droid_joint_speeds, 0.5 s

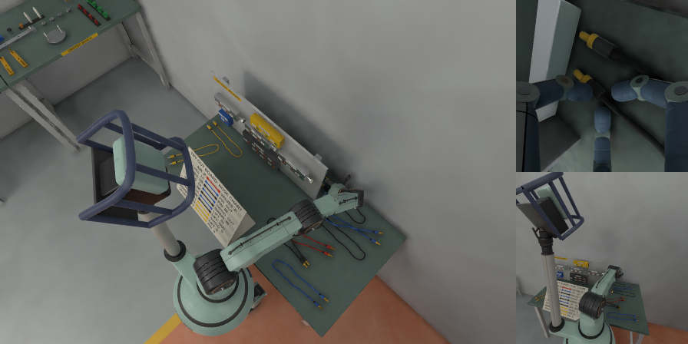R joints 14 77 48 44 60 63, 661 -20 768, 12 56 -82, -18 -80 -58, 23, tips 0 -19 132, 17 10 133, -16 10 132. Torso joints 304. Base. Camera 5 -229 2278, 28 32 -90, 72 -70 -2

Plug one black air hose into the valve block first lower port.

[-0.01, 0.03, -0.04, -0.01, 0.01, 0.01, 0.90, 0.000, 0.010, 0.000, -0.010, -0.007, -0.001, 0.007, -0.006, 0.001, 0.000, 0.000, 0.000, 0.000]
